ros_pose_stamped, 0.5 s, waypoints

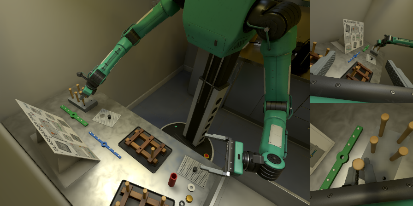R 680 -428 112, 50 -38 -78, -61 -79 -1, 12. L 467 361 317, 57 -82 -11, -77 -57 29, 110. Base. Camera 844 482 848, -49 -55 -68, -79 61 7
right_pose: {position: {x: 0.6804, y: -0.4282, z: 0.1115}, orientation: {x: 0.893, y: -0.304, z: 0.316, w: 0.104}}
right_gripper: {position: 0.0122}
left_pose: {position: {x: 0.4666, y: 0.3608, z: 0.3170}, orientation: {x: 0.702, y: -0.243, z: 0.540, w: 0.395}}
left_gripper: {position: 0.1100}
base: {forward: 0.0000, left: 0.0000, turn_left: 0.000}

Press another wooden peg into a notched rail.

right_pose: {position: {x: 0.6619, y: -0.3379, z: 0.1315}, orientation: {x: 0.917, y: -0.221, z: 0.323, w: 0.075}}
right_gripper: {position: 0.0000}
left_pose: {position: {x: 0.4665, y: 0.3609, z: 0.3169}, orientation: {x: 0.702, y: -0.243, z: 0.540, w: 0.395}}
base: {forward: 0.0001, left: 0.0002, turn_left: -0.001}
